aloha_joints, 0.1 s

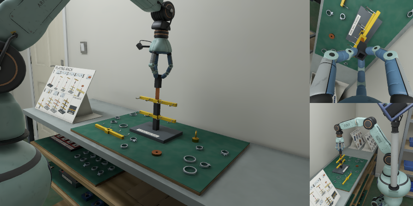R joints 6 24 79 0 71 -6, 530 -52 274, -4 0 -100, 100 1 -4, 21, tips 0 -18 145, 17 10 146, -16 9 146. Torso joints 271. Base. Camera -156 -604 356, 75 62 -23, 64 -76 4
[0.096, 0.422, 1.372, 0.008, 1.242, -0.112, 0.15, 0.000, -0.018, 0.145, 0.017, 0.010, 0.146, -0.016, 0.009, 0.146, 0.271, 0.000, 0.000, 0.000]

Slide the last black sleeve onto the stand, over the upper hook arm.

[0.096, 0.436, 1.402, 0.008, 1.197, -0.111, 0.04, 0.000, -0.010, 0.142, 0.003, 0.004, 0.139, -0.001, 0.003, 0.139, 0.271, 0.000, 0.000, 0.000]
